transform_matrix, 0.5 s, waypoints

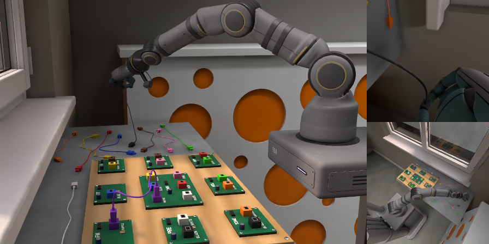R 549 -487 947, -8 -76 -65, 98 -16 7, 3, tips 15 27 90, 15 49 92, 5 38 54. Base. Camera 572 908 1133, -16 -96 -22, -99 17 -1
matrix: 0.158 0.985 -0.077 0.549 0.632 -0.160 -0.758 -0.487 -0.759 0.071 -0.647 0.947; gripper: 0.003; thumb: 0.015 0.027 0.090; index: 0.015 0.049 0.092; middle: 0.005 0.038 0.054
base: 0.000 0.000 0.000

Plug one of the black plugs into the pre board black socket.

matrix: 0.412 0.909 -0.065 0.557 0.702 -0.362 -0.613 -0.355 -0.580 0.207 -0.788 0.978; gripper: 0.000; thumb: 0.015 0.033 0.088; index: 0.016 0.043 0.089; middle: 0.006 0.037 0.053
